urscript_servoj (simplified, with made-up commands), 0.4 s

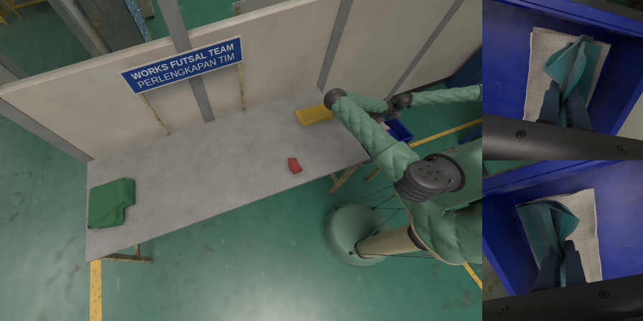R joints 61 62 -93 114 59 -67 -31, 636 -334 823, 11 0 -99, -99 0 -11, 8. L joints 84 4 -120 95 73 -61 9, 636 -190 822, 11 0 -99, 99 0 11, 10. Torso joints 809. Base. Camera 0 905 2160, 46 -7 -88, -33 -94 -9
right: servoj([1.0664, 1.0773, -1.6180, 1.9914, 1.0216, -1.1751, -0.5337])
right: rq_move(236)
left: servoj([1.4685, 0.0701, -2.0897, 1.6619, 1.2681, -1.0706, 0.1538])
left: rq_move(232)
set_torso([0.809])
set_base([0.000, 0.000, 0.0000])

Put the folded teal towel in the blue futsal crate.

right: servoj([1.1234, 1.0747, -1.5968, 1.9889, 1.1328, -1.2547, -0.5774])
right: rq_move(243)
left: servoj([1.4986, 0.0921, -2.0363, 1.6565, 1.3802, -1.1113, 0.0659])
left: rq_move(244)
set_base([0.000, 0.000, 0.0002])
